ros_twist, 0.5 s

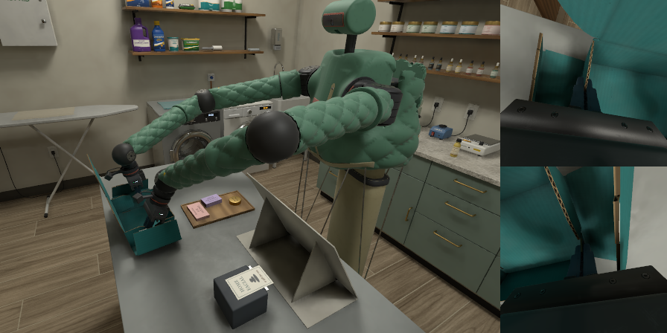R 927 -70 53, -15 -4 -99, 27 -96 0, 2. L 899 174 51, 47 13 -87, 27 -96 0, 2. Base. Camera 782 1048 715, -26 -86 -44, -96 28 3

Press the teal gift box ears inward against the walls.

right_twist: {linear: {x: -0.002, y: 0.000, z: 0.017}, angular: {x: 0.01, y: -0.04, z: 0.01}}
right_gripper: {position: 0.030}
left_twist: {linear: {x: 0.001, y: -0.001, z: -0.001}, angular: {x: 0.00, y: 0.00, z: 0.00}}
left_gripper: {position: 0.000}
cmd_vel: {linear: {x: 0.000, y: 0.000}, angular: {z: 0.000}}
